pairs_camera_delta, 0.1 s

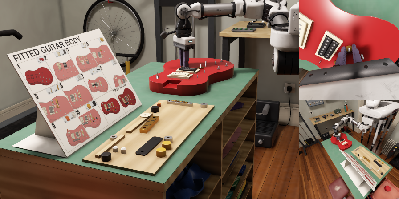R 149 -150 1640, 5 94 32, -38 -28 88, 19. Base. Camera 1335, -5 -94 -32

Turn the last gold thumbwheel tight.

position x=-1 y=+0 z=+0 rotation rx=+1.3 ry=+26.9 rz=+9.2 grip=-8 | base forward=+0 left=+0 turn_left=+0.0
